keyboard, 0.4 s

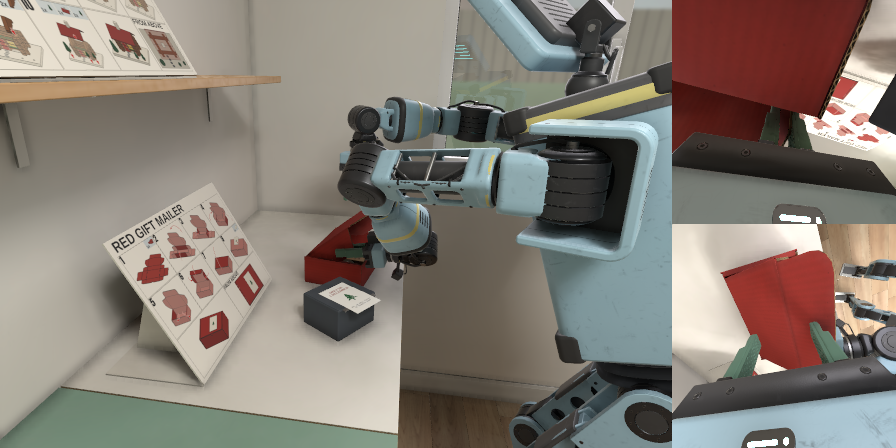R 72 323 1126, -1 100 -1, 93 0 -36, 70. L 21 434 1012, -94 18 28, -28 7 -96, 12. Base. Camera 535, 1 34 94, 100 -2 0

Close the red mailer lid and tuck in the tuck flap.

R> d1 q1 l1 L> d5 s2 k1 l1 z20
